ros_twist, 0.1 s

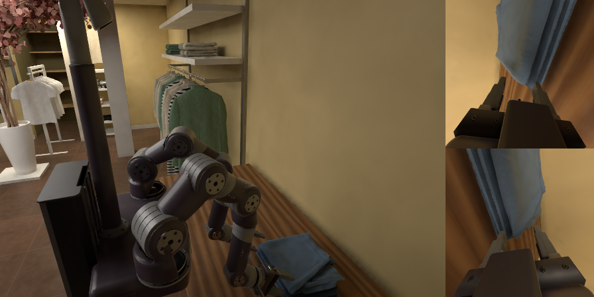R 469 -129 90, 85 -2 -53, 53 -2 85, 58. L 478 98 91, 85 -2 -52, -52 1 -85, 58. Base. Camera 30 -707 877, 32 88 -36, 94 -34 -1

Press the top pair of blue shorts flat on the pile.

right_twist: {linear: {x: -0.009, y: 0.008, z: 0.003}, angular: {x: 0.00, y: 0.00, z: 0.00}}
right_gripper: {position: 0.058}
left_twist: {linear: {x: -0.012, y: 0.005, z: -0.002}, angular: {x: 0.01, y: 0.07, z: 0.00}}
left_gripper: {position: 0.061}
cmd_vel: {linear: {x: 0.000, y: 0.000}, angular: {z: 0.00}}
